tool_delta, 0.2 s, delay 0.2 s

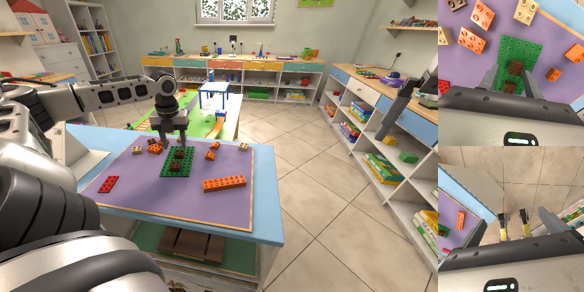R 315 145 199, 0 100 0, 76 0 -65, 110. L -155 343 479, 0 100 0, 100 0 1, 52. Base. Head 40 36. Camera 408, 0 59 81, 100 0 0

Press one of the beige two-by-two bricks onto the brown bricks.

R500500500 L521395492501500484483 B500500500 E499500
